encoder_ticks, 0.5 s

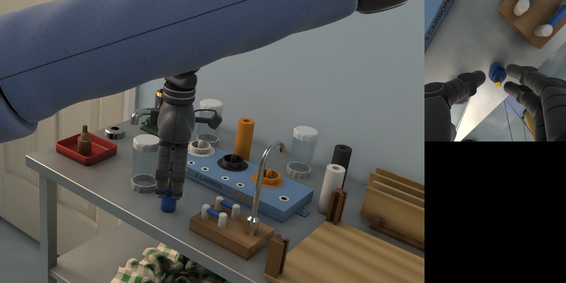R joints 124 45 -125 128 -68 12 -47, 607 -243 875, 0 0 -100, -82 -57 0, 29, tips 0 -27 176, 15 26 178, -15 25 178. Torso joints 557. Camera -181 -831 1425, 77 49 -42, 58 -81 11
3455,2556,631,3501,1270,2189,1519,29,0,-27,176,15,26,178,-15,25,178,557

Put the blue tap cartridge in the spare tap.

3455,2556,632,3502,1270,2189,1520,15,0,-19,176,15,17,178,-15,17,178,557
